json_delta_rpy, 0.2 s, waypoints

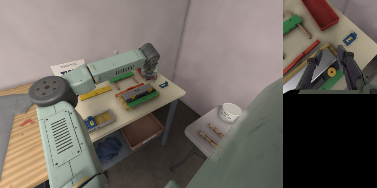R 655 -481 114, 37 -41 -83, -75 -67 0, 41. Camera 221 -54 516, 58 -48 -66, -64 -77 0

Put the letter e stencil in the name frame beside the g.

{"arm": {"position": {"x": -2.9, "y": -28.7, "z": -2.0}, "rotation": {"roll": -0.3, "pitch": -0.4, "yaw": -9.5}}}
